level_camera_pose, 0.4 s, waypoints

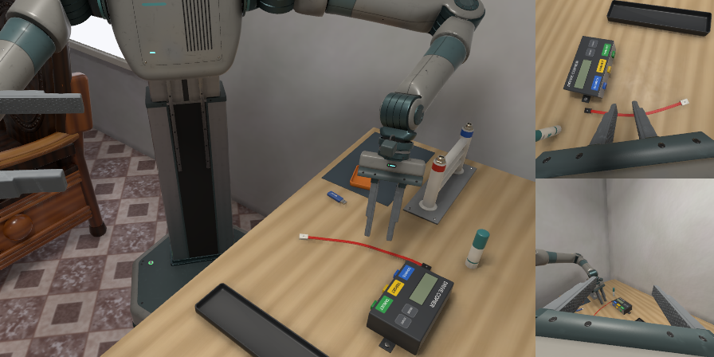R -233 267 443, 98 7 17, 16 15 -98, 128. L 242 661 712, -11 92 -37, -95 0 30, 34. Camera 728, 0 59 81, 100 0 0
R442567361598507517516515402128 L560665428489592463405500530034

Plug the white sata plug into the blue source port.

R442567361598507517516514402128 L547666432482597482429500571034
